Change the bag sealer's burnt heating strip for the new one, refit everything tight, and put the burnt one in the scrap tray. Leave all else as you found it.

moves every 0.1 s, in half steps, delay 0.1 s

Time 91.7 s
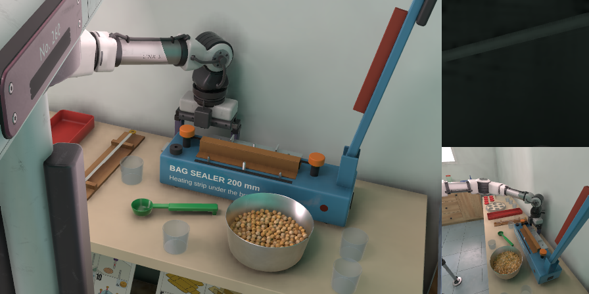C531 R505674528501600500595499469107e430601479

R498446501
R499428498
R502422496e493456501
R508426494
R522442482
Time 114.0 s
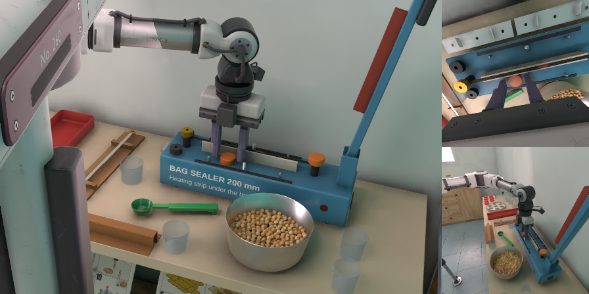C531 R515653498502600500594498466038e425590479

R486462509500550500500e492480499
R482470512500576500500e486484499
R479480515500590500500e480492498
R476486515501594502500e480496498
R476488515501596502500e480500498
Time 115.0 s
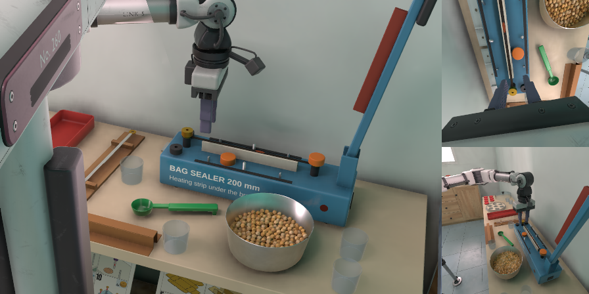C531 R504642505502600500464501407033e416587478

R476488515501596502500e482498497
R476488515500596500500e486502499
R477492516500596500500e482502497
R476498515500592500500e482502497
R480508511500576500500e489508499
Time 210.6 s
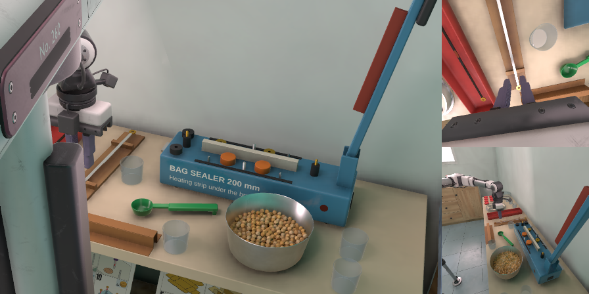C531 R447660494502600500595498468020e365599453

R509506524
R514510543501502502500
R519516559
R523518566
R523518564500502500500e542502533
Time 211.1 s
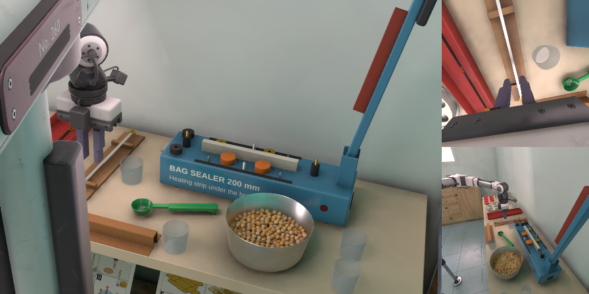C531 R451664507501600500595499467020e373600460

R516522549e537506527
R510528531e521514514
R506530513e509512505
R501524504e503512500
R500514500
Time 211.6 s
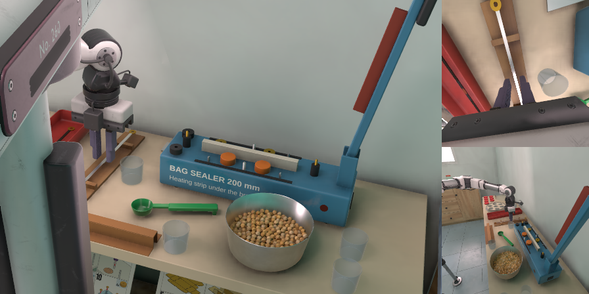C531 R454671514501600500594499466020e378603464

hold
hold
R500498500500500500480
hold
hold
hold
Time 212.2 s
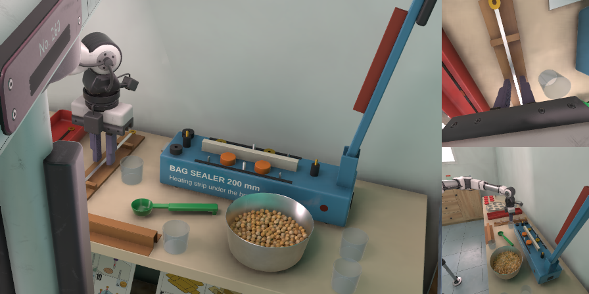C531 R454671514501600500594499467007e378603464

hold
hold
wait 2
R500490500
R500478500
R500466500
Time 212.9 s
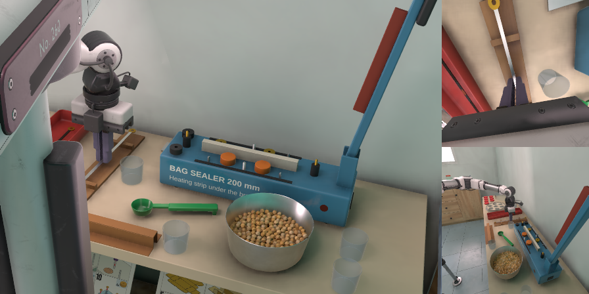C531 R454669514501600500594499466005e378602464

R500458500
R501450502
R503442500e498468501
R510444497500506500500e504464505
R523454497500514500500
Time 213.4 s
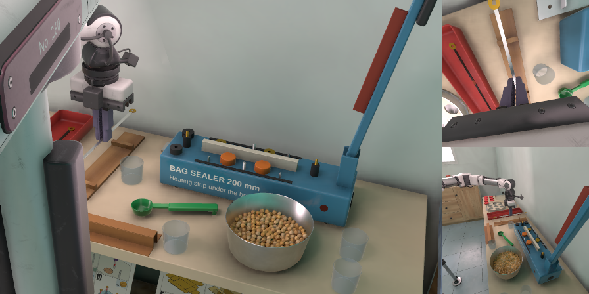C531 R454656514501600500594499466005e378597464

R545468495500526500500
R564478490500540500500
R588484485500554500500e562492535
R605482484500564500500e577486538
R611482482500568500500
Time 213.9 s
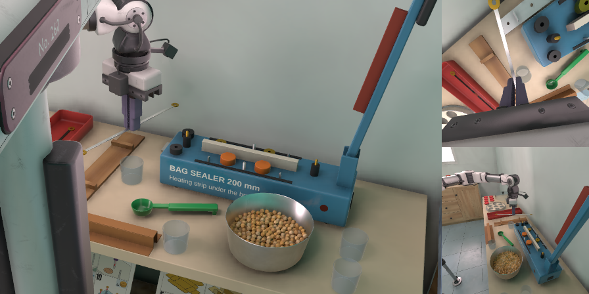C531 R474648511501600500571499430005e392592472

R613482480502570499500
R616482481502570499500e591490527
R616482481502570499500e599486523
R614480482500570500500e601486516
R610480483502568499500e598490510
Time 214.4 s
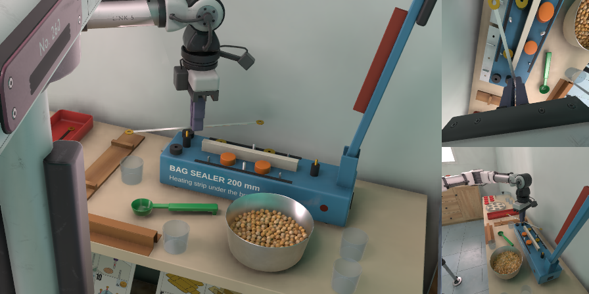C531 R503644505501600500519500402005e413590478

R597486483502560499500e585494503
R580490487502548499500
R556504490500534500500
R536518494500522500500
R516526497502512499500
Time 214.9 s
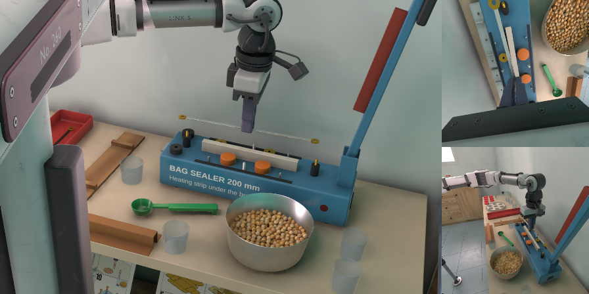C531 R525643501501600500471500404005e437589479

R504524499
R502516499500500500500
hold
hold
hold
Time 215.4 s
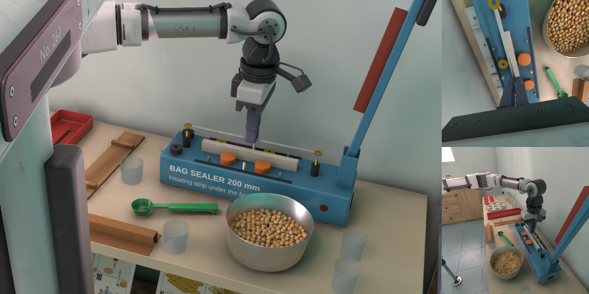C531 R526647501501600501470501405005e437591479

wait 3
R497508497
R498516494
R499518496
R500516500
R500510500
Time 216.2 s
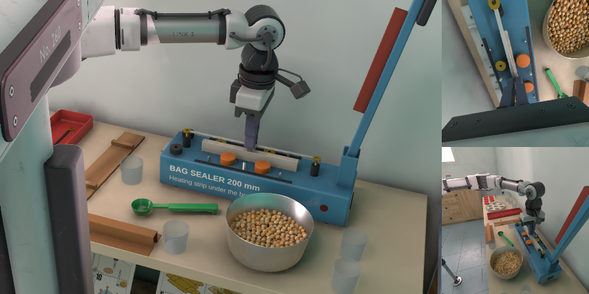C531 R526650500501600501470501405005e436593479

R500504500500502500500
hold
hold
R500506500
R500510500e500498500
